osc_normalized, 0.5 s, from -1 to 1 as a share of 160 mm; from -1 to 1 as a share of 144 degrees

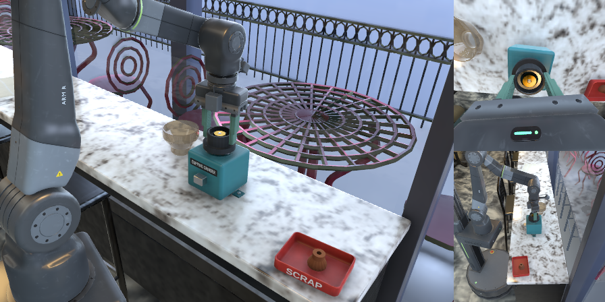R 478 31 139, 0 0 -100, 45 -89 0, 58. Camera -8 -663 574, 52 70 -49, 82 -57 4

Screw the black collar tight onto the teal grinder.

[-0.001, 0.001, -0.002, 0.000, 0.000, -0.417, 0.12]
